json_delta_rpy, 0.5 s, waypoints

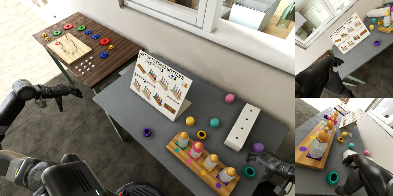R 460 -489 104, -1 0 -100, 58 81 0, 72, tips 15 3 124, 24 90 125, 6 90 125, -10 40 66, -21 39 59. L 330 432 293, 0 0 -100, -94 34 0, 96, tips 15 12 123, 21 -106 124, 4 -106 125, -13 -107 122, -28 -104 102. Base. Camera 97 -199 974, 49 33 -81, 45 -89 -10

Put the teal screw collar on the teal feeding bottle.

{"right": {"position": {"x": 0.2, "y": 0.4, "z": -52.0}, "rotation": {"roll": 0.0, "pitch": -0.2, "yaw": 9.4}, "thumb": {"thumb_x": -0.3, "thumb_y": -0.6, "thumb_z": -0.1}, "index": {"index_x": -0.2, "index_y": 0.2, "index_z": -0.1}, "middle": {"middle_x": 0.0, "middle_y": 0.2, "middle_z": 0.0}, "ring": {"ring_x": -0.1, "ring_y": 0.1, "ring_z": -0.1}, "little": {"little_x": 0.3, "little_y": 0.0, "little_z": 0.0}}, "left": {"position": {"x": 0.1, "y": 0.2, "z": -0.1}, "rotation": {"roll": 0.0, "pitch": 0.1, "yaw": 0.0}}, "base": {"forward": 0.3, "left": 0.1, "turn_left": 0.0}}
